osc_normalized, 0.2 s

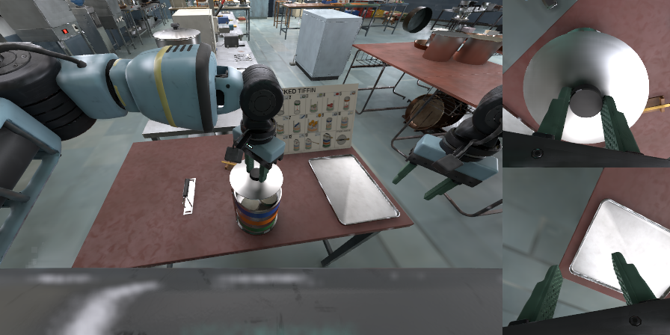R 369 -400 246, 0 0 -100, 68 73 0, 58. L 410 -14 251, 0 0 -100, 71 71 0, 35. Base. Head 0 49. Camera 132 -1 587, 66 0 -75, 0 -100 0

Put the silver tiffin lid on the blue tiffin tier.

[0.000, 0.000, 0.000, 0.000, 0.000, 0.000, -0.05, 0.007, -0.032, -0.012, 0.004, 0.003, -0.008, 0.54, 0.000, 0.000, 0.000, 0.000, 0.000]
